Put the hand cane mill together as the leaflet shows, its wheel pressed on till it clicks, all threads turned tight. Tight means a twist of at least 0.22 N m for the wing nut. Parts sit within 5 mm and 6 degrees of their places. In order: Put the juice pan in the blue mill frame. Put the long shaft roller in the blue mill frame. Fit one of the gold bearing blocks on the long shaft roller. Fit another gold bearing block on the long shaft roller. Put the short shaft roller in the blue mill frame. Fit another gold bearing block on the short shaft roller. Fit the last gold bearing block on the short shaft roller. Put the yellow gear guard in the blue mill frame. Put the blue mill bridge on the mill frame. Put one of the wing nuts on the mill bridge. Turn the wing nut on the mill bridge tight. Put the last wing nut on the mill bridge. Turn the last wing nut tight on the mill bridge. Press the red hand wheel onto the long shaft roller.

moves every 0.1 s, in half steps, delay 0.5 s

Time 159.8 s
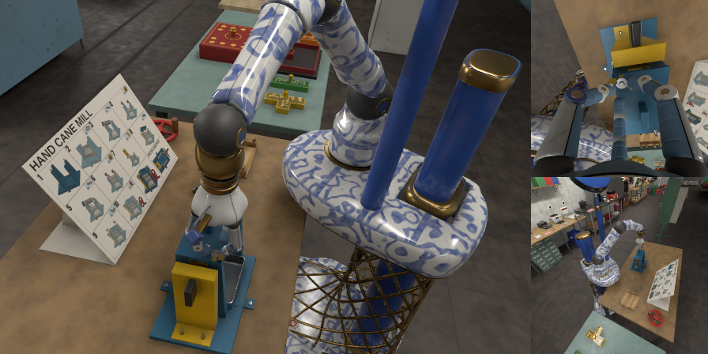C540 R490646372500600501435500576022t500485646i524508648m485509647e525555439

R494494500498464501500t500498500i504501500m498501500
R497480500498476501500t500497499m497502500
R498464504t500493500i505503500m493504500
R494458527498498501500t500488500i504505499m491505500
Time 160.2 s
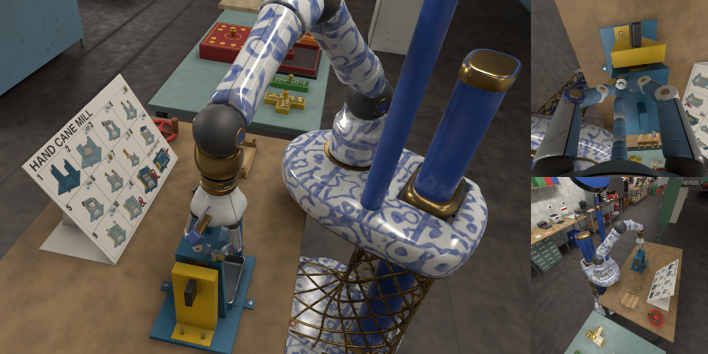C540 R490647372500600501431500573022t500485646i523508648m485509647e524556439

R488458553495500504500t500490501i501504499
R481460585489498512500i498503500
R478464609481498521500i497501500
R479468622476498534500
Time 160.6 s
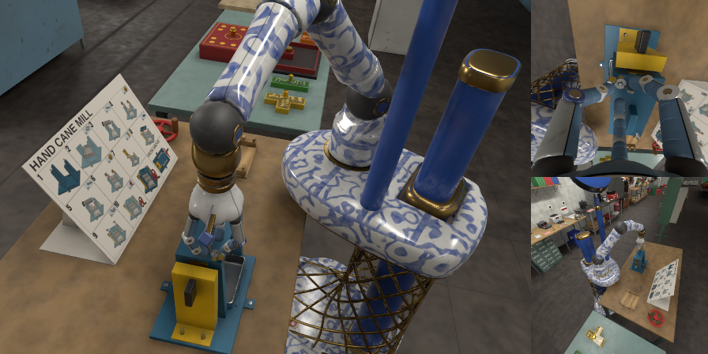C540 R489645372500600500417500555026t500483646i526509648m484509647e523556441

R478474625476500539500
R478488625481500543500
R476510624490500540500
R475538617502500527500
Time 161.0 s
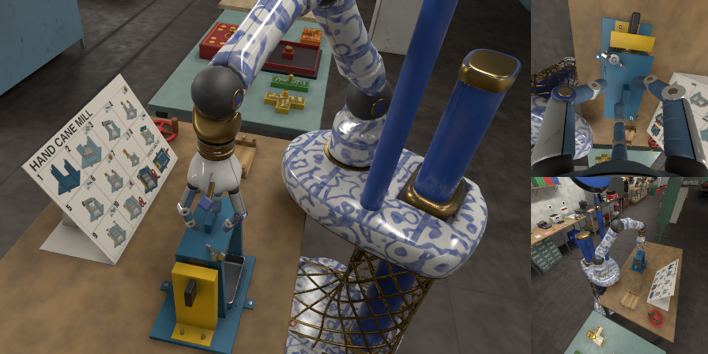C540 R486636383496600496416499554043t500471646i528514647m475514647e530548451

R472562609514500509500
R473584597519500489500
R475594588523500472500
R477600583523500462500
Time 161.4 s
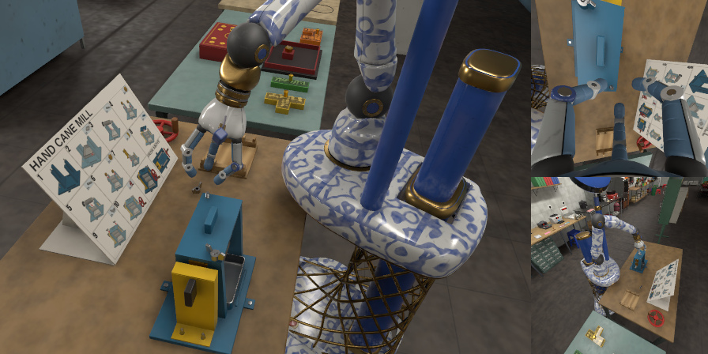C540 R480631409469593479418485555042t500471647i526514647m475515647e558536465

R476602582520498459500
R477600581515498463500
R479596579511498470500
R482586571507498478500
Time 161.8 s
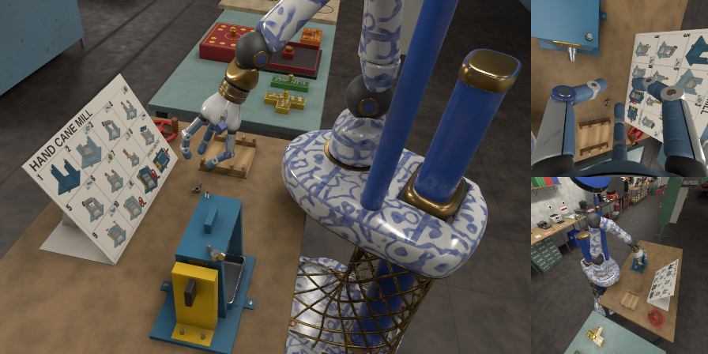C540 R475643433461591484419475554042t500471647i526514647m475515647e557536468

R486576563504500486500
R488562547503500495500
R492552533502500499500
R496538517
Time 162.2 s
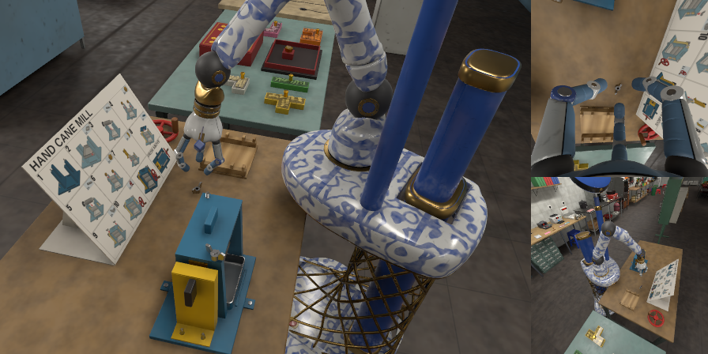C540 R470665451488599497414491550042t500471647i526514647m475515647e531545474

R500524506
R500510500
R502502499
hold
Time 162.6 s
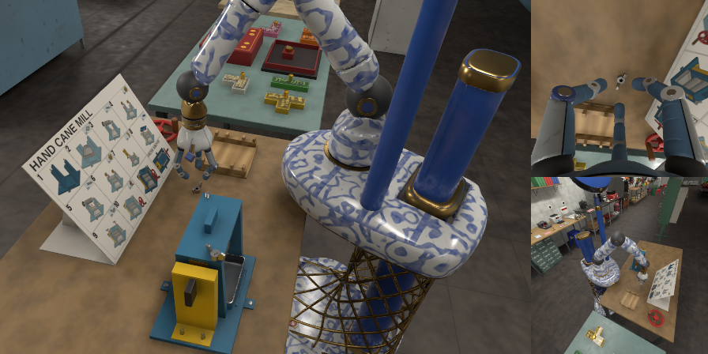C540 R467681464500600500413500549042t500471647i526514647m475515647e516556481

hold
hold
R501516502
R501534502e480522504
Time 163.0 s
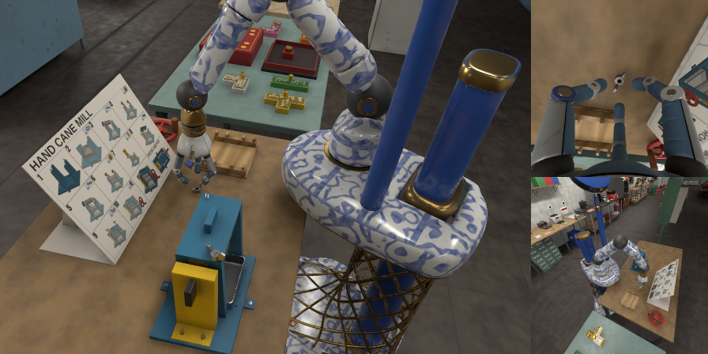C540 R467687466500600500413500549042t500471647i526514647m475515647e512560481

R501542502
R501540502
R501532502
R500522500
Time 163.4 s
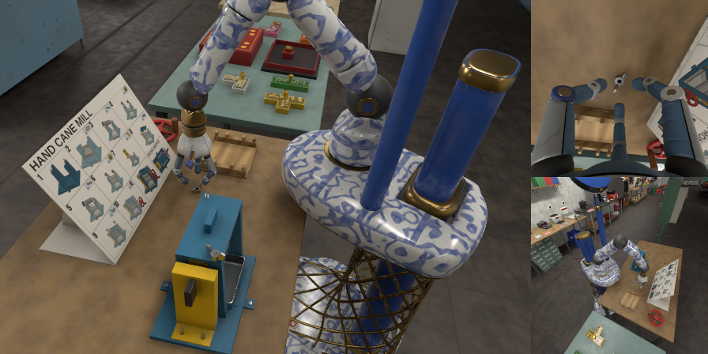C540 R467688466500600500413500549042t500471647i526514647m475515647e512559481

R500510500
hold
hold
Rt500503500i496499500m503498500
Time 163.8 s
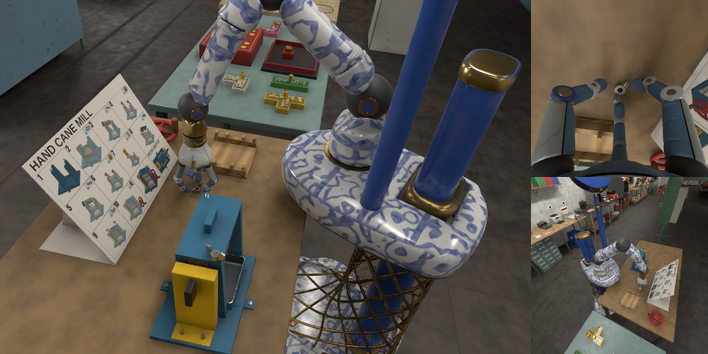C540 R467696467500600500413500549042t500471647i526514647m475515647e508564481

Rt500508500i492496500m508496500
Rt500512500i489494500m511494500
Rt500512500i488493500m511494500
Rt500502500i497498499m503498499
Rt500506498i491495496m508495496
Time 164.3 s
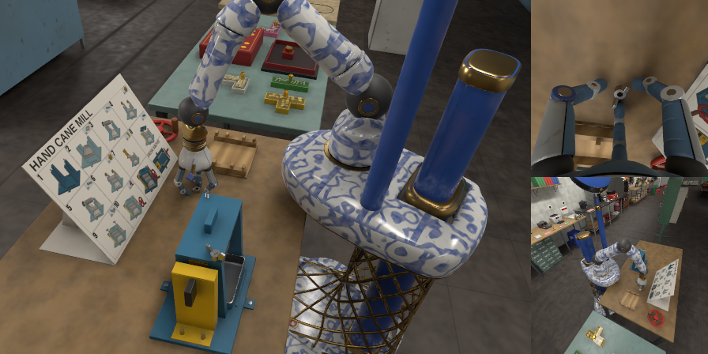C540 R467698467500600500413500549042t500471647i526514647m475514647e506566481

Rt500510495i488493493m513492493
Rt500514494i484491491m516490491
Ri487492492m514491492
Rt500512494
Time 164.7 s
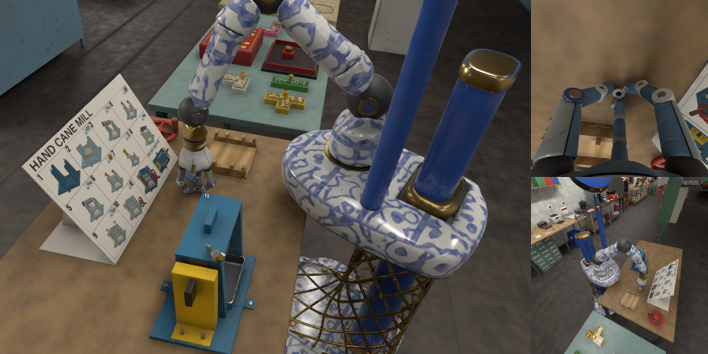C540 R467698467500600500413500549018t500483647i515509648m485509647e506566481

hold
hold
R500482500m513491492
R502464499500498500500
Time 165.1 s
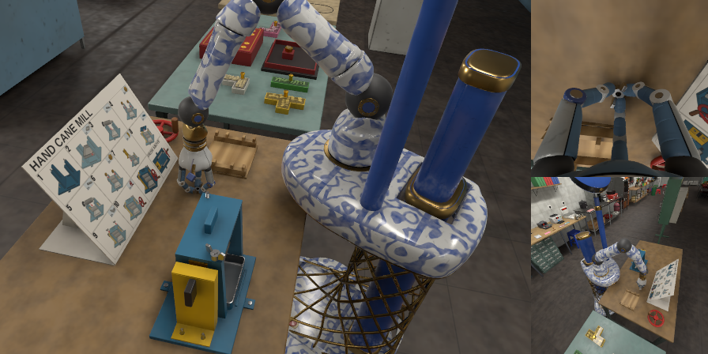C540 R467698467500600500413500549012t500484646i511507645m488507645e506566481

R502448493500492500500
R505440485498484501500
R509434471497464505500
R511432458496444511500
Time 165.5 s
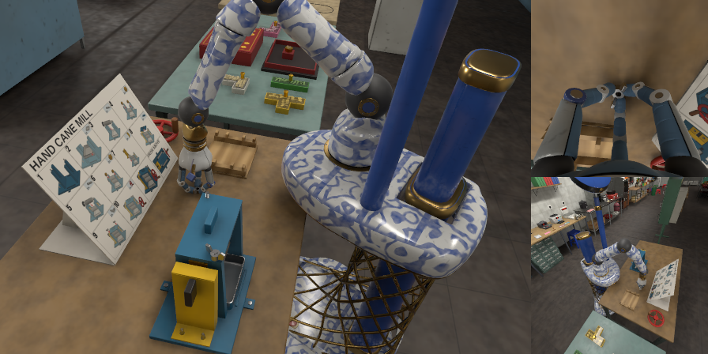C540 R467698467500600500413500549012t500484646i511507645m488508645e506566481

R512432453497432515500
R513434454500428518500
R513438457501426520500
R513442457503424519500
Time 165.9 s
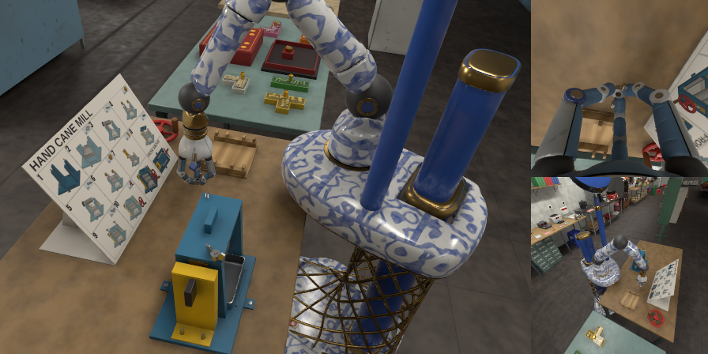C540 R468686464499600499409499541012t500484646i511507645m488507645e512560482

R511446461506424516500
R510450462509426516500e537482513
R508454464509426513500e530488516
R510458465509424511500
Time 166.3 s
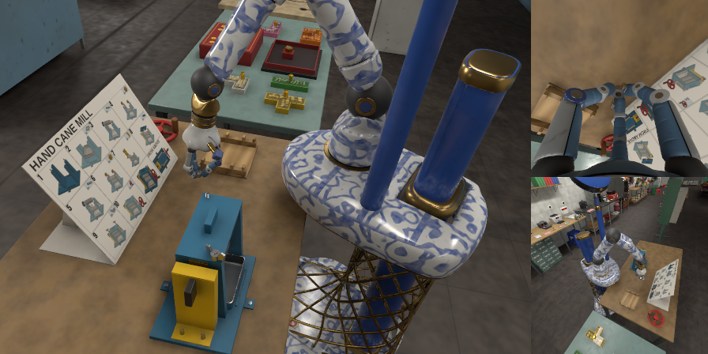C540 R470672454487599496401487491012t500484646i511507645m488507645e524550482

R510458460509424508500
R510456454508424506500i489492493m512490492
R512452444508424506500
R516450436505424506500
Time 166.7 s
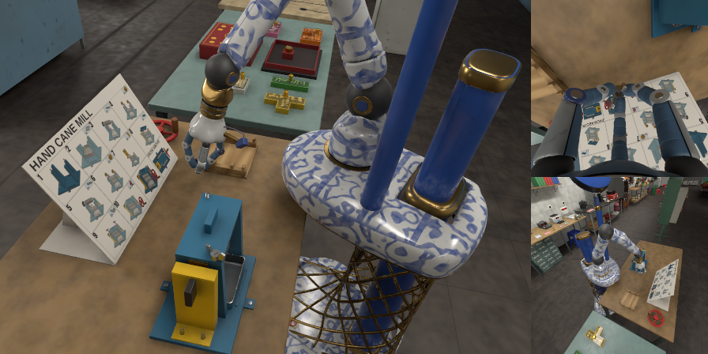C540 R472661445478597492424478439012t500484646i511507645m488507645e534544483

R518454429504426505500
R518458429505428503500e466522522
R516464433504436505500
R514470440501448504500
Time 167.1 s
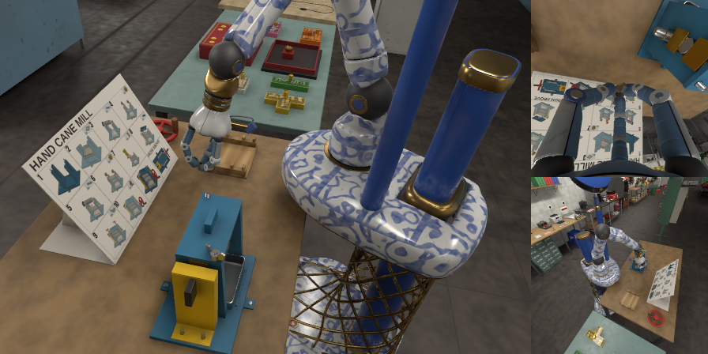C540 R475651436479597486470480406012t500484646i511507645m488507645e538543486

R513478451501460504500
R510488462501472504500
R506502479500486503500
R502514493
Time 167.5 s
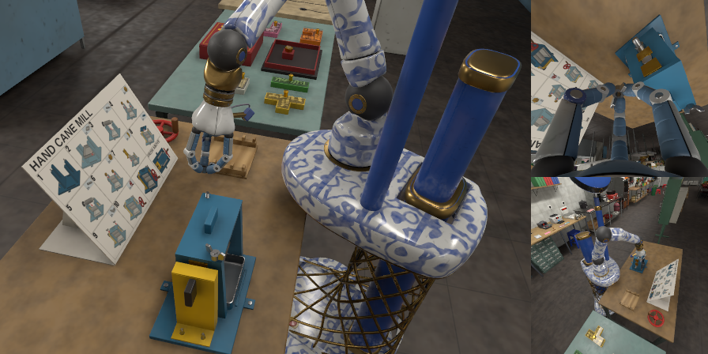C540 R479642421485597481525485404012t500484646i511506645m488507645e535545490

R500512500
R500504500500500500500
hold
hold
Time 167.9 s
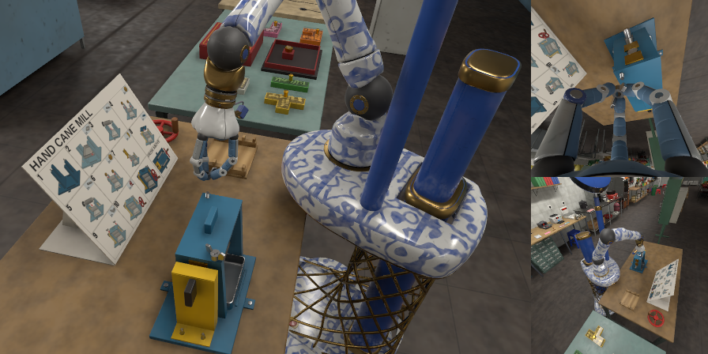C540 R481638411487597478550488414012t500484646i511506645m488507645e530548490

hold
R504512502
R508522501501500502500
R506526500t500513493m512489492
R503522500
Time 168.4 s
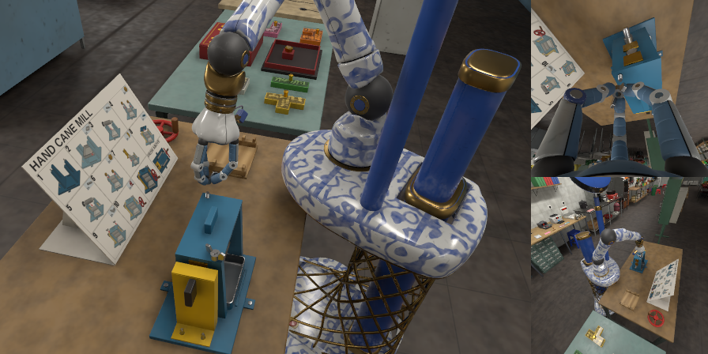C540 R482640411487597478550487415012t500484646i511506645m488507645e529548489

R500518500
R500512500
R499504498
R499502496
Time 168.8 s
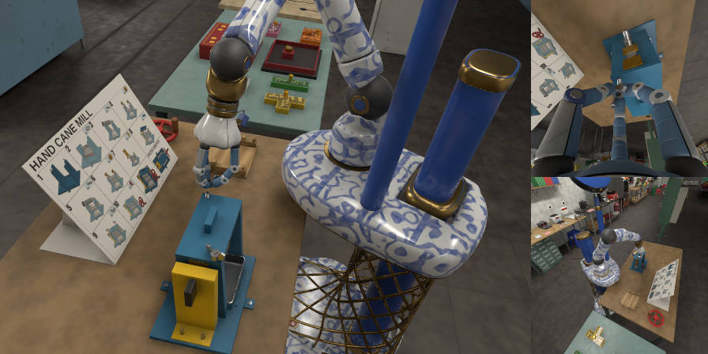C540 R482643411486597479550488414012t500484646i511506645m488507645e529548489

R496502493
R496502493502500499500i490493494
R498502494510500494500
R499500496521500487500
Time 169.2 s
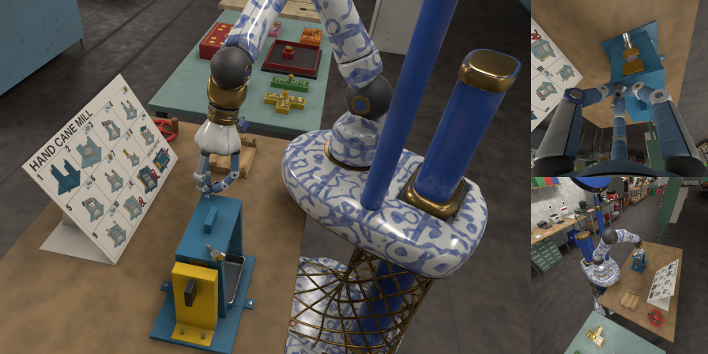C540 R483646411486597479550488414012t500484646i511506645m488507645e527549488

R499502496527500485500
R497504497525500486500
R499504498518500490500
R500504500510500494500
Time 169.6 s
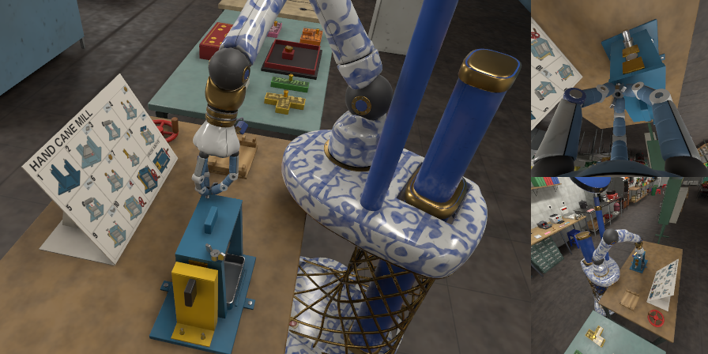C540 R482647410487597480550489414012t500484646i511506645m488507645e526549487

R501502502506500498500
hold
Ri491492495
hold
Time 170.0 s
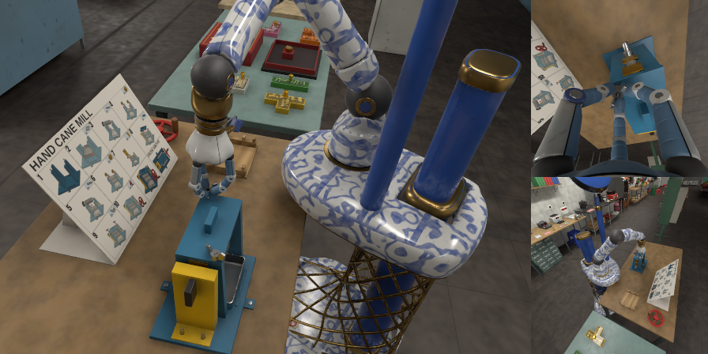C540 R482647409497600497550499413012t500484646i511506645m488507645e519553479

R500500503
R498504501
R498508501500504500500
R498508501500526500500
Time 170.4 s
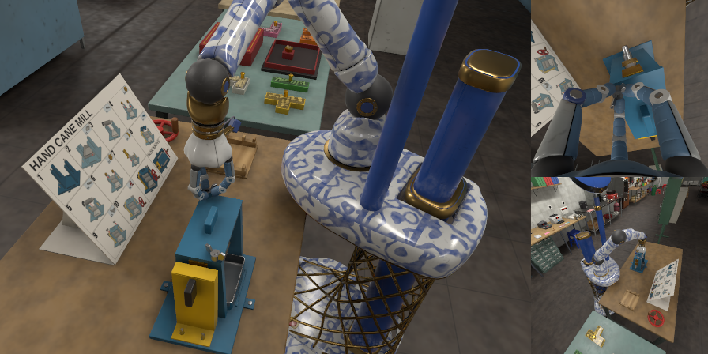C540 R482648409499600501550501413012t500485646i510506645m487507645e517554476

R498510501500552500500
R498508501500574500500
R498508501500586500500i490494494m511487492
R498508501502592499500e511490480
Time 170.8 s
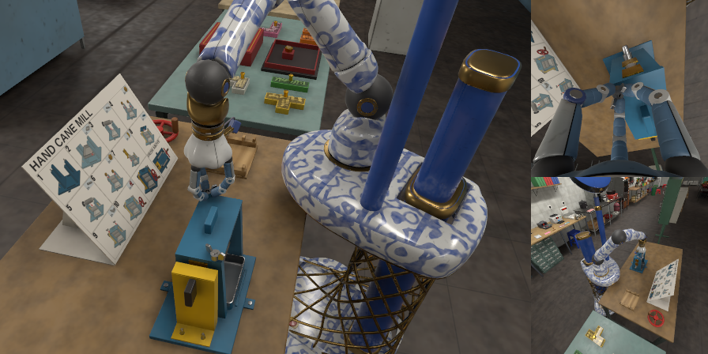C540 R482648409499600501550501413012t500485646i510506645m487507645e517555476

R500508500502594499500e511492480
R500508503500594500500e514490480
R500508503501590502500i490496495m511486492
R501508502502580499500
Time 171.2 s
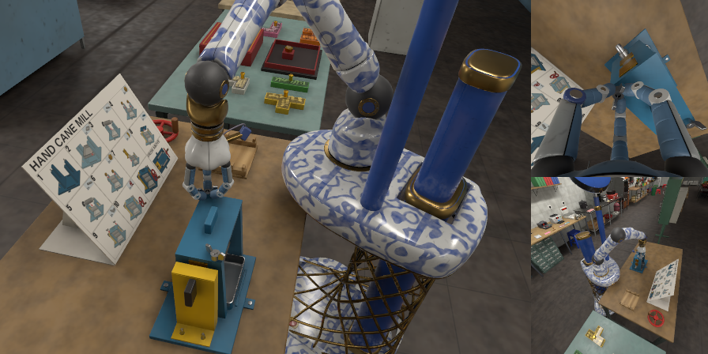C540 R481648409499600501510501401012t500485645i511505645m489508645e519553473

R501508502500568500500
R501508502500540500500
R503508503500514500500
hold
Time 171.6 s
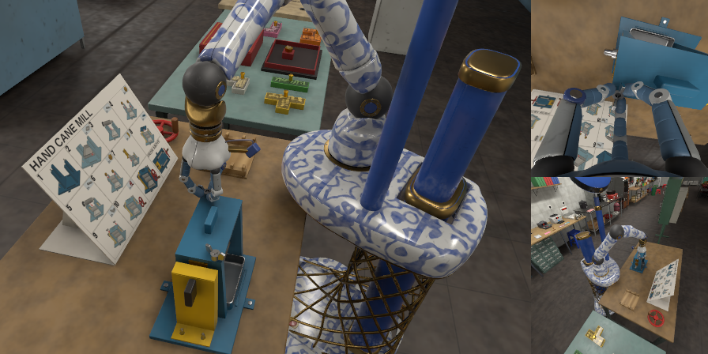C540 R481648409500600502445501416012t500485645i511505645m489508645e522550468

hold
R501506502t500506497i495497498m506493496
Rt500499500i500499500m501500500
R501504502i501500500m499500500
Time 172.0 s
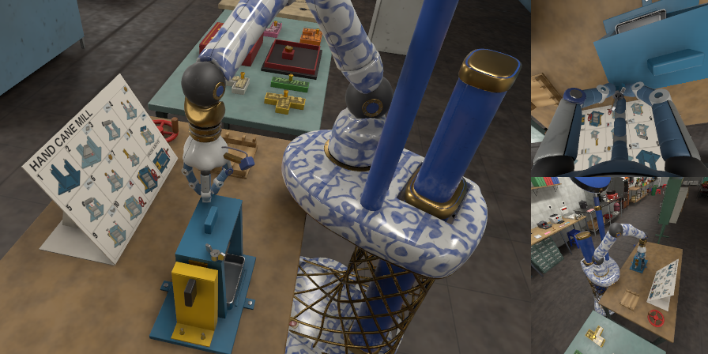C540 R481648409501600502417501444012t500485645i511506645m488508645e524549465

R501502502498500501500t500499500i501501500m499500500
R501492504492500509500t500498500i502501500m498500500
R500482506484500519500t500497500i502501500m497500500
R501478504481500524500t500490500i510506500m491504500
R503480503483500526500t500486501i514508501m484507501
R504484499481500527500t500489501m484507501
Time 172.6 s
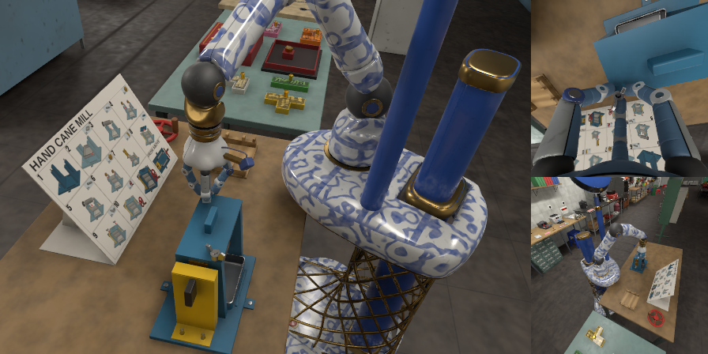C540 R481648409501600502417501444015t500484645i512507645m487510645e525549465

R506486492481500527500m492504501
R506488482482502529500m499501500
R501492470484500524500
R487496464491500514500m501499500
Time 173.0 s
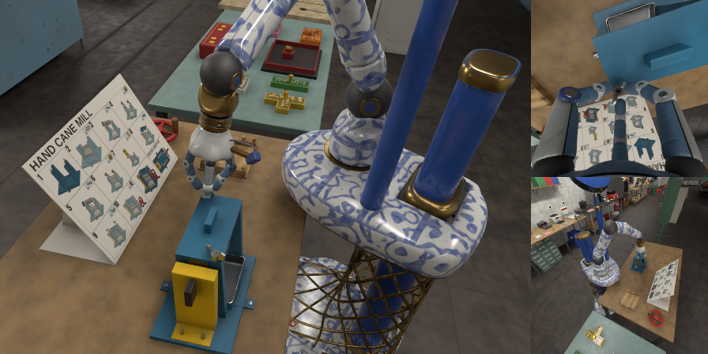C540 R481645410487599491418484445027t500477646i517510645m482512645e533543468

R470500465
R458502476498500501500
R455502494
R459500517
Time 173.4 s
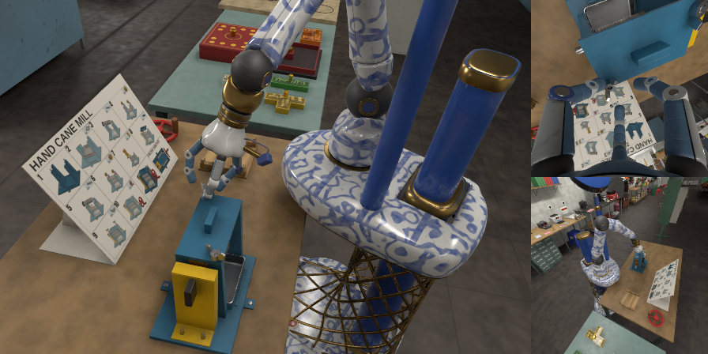C540 R481642406467592478424461449048t500469647i527516647m471517646e547538468

R468500533
R487500543
R508500546
R529502536
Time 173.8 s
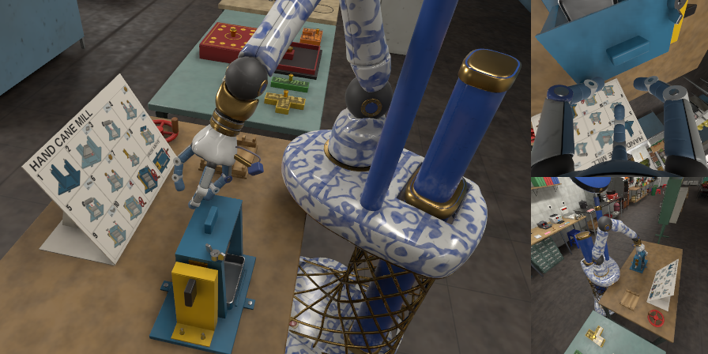C540 R475642400464590476425456450049t500467647i527516647m472516646e543539466

R541502523
R545500500t500496501
R541500480t500495501
R525500462t500495501
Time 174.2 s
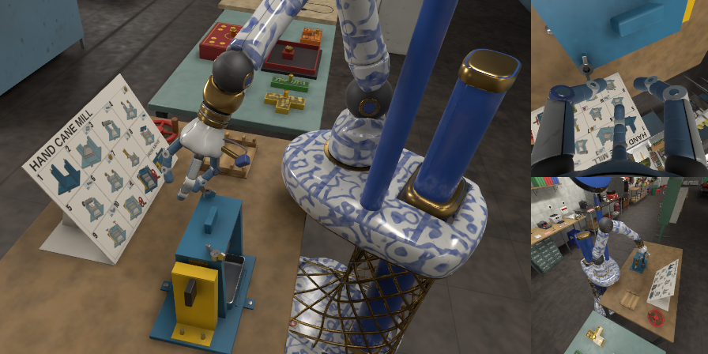C540 R470642407464590475425456450046t500471646i527516647m472516646e540540469

R509502455t500496501
R486502456
R468500467
R457500487t500502500
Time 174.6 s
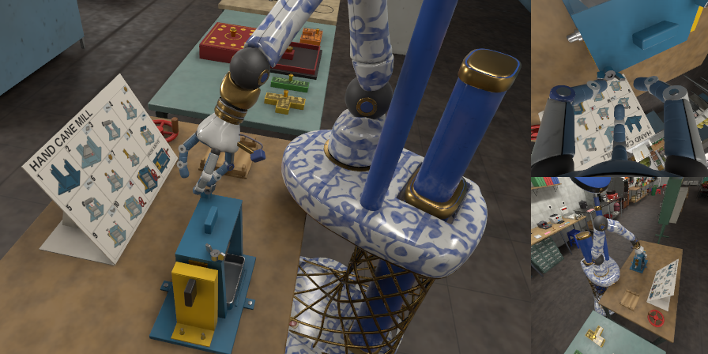C540 R478642410463590476425456450046t500471646i527516647m472516646e548537469

R454500508t500504499
R463500527
R479500540t500504499e495502525
R500500545t500503499
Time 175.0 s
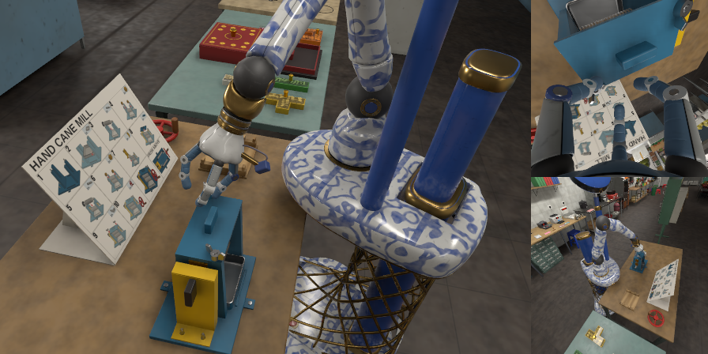C540 R478642401464590476425456450051t500464647i527516647m472516646e546538466

R518502542
R536502527t500498501
R546500510
R543500489t500495502
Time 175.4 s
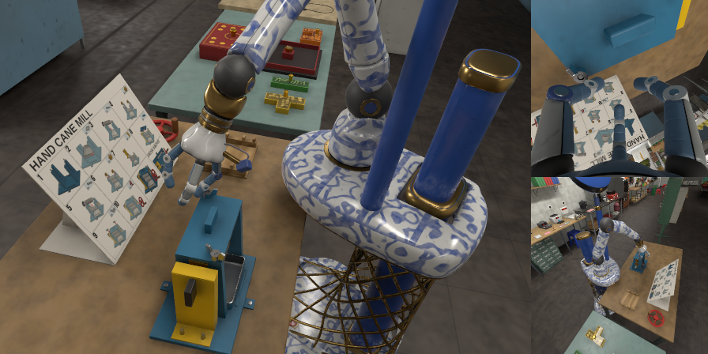C540 R470642403464590475425456450048t500468646i527516647m472516646e539541467

R535500470t500494502
R516502457t500494501
R496500453
R476502463
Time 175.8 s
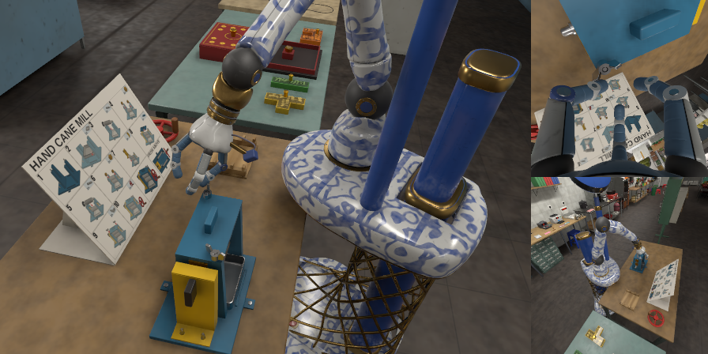C540 R474642411463590475425456450045t500473645i527516647m472516646e544539471

R461500476t500502500
R456500498
R458500518t500504499
R472500535t500505499
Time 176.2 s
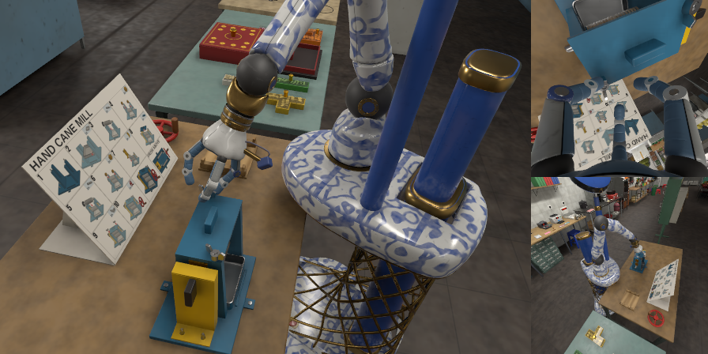C540 R480643404463590476425456450050t500465647i527516647m472516646e548538468

R488500545
R510500545t500502500
R529500536
R543502519
